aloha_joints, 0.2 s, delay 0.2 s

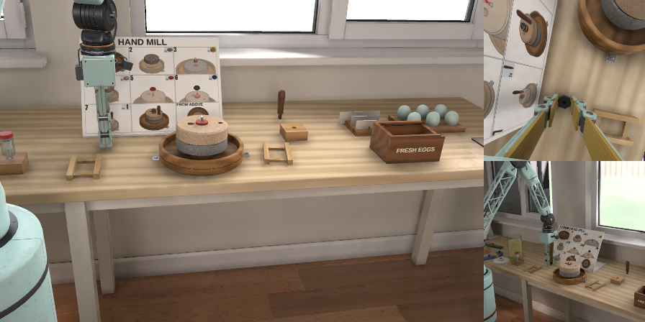R joints 22 30 129 0 21 -116, 561 -215 31, 0 0 -100, -100 -7 0, 33. Torso joints 7. Base. Camera -761 -343 586, 88 -18 -43, -18 -98 4
[0.386, 0.527, 2.256, 0.006, 0.360, -2.028, 0.19, 0.007, 0.000, 0.000, 0.000]

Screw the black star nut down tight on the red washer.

[0.409, 0.481, 2.243, 0.006, 0.417, -2.073, 0.00, 0.007, 0.000, 0.000, 0.000]
